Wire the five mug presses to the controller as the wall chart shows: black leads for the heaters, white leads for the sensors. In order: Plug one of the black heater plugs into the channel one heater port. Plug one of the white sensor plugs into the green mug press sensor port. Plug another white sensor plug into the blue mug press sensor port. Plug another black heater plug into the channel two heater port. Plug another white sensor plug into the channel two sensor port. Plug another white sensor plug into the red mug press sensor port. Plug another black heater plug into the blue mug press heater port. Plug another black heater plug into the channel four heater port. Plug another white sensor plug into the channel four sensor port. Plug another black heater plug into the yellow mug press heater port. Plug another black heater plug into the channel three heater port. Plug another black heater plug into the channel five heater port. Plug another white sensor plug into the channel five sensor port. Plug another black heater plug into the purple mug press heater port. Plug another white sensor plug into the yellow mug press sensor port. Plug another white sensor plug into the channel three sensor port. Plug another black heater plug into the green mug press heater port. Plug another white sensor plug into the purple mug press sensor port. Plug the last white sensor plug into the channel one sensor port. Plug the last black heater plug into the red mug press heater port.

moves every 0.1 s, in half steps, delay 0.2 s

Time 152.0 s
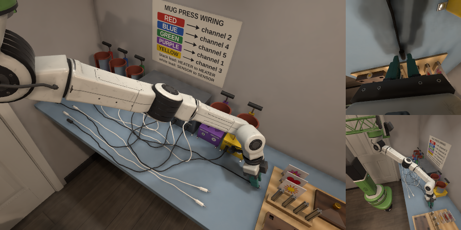C544 R596679345537591479558495581022e498595359

hold
R500500500
R500500500500500500478
hold
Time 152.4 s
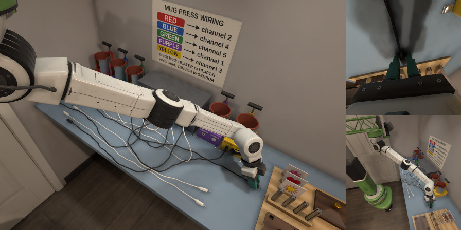C544 R596682345537590479558495582022e498595357

hold
hold
hold
hold
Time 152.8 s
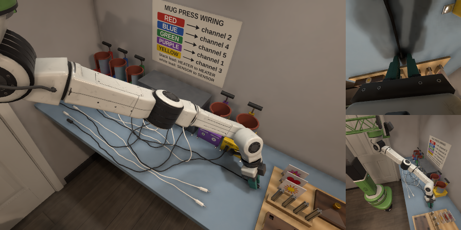C544 R596682345537590479558495581017e498596357

hold
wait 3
R495484503
R489466509500498500500
R478448519500490500500e477468597
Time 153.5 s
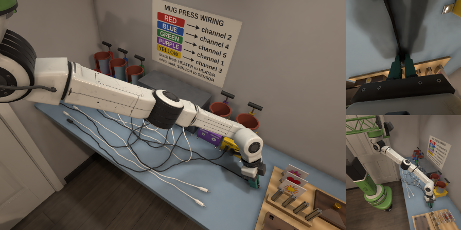C544 R596682345537590479558495581014e498595359

R469440522499480502500
R456438531498470501500
R442438542498460501500
R431442551498450501500e459432594
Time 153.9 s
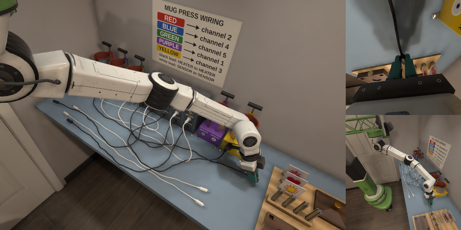C544 R591671349540590484549494587014e492587380

R426450556497442503500e459432580
R424462557497438503500e461444564
R425472560498438501500e460458553
R427480560498436501500e460470545
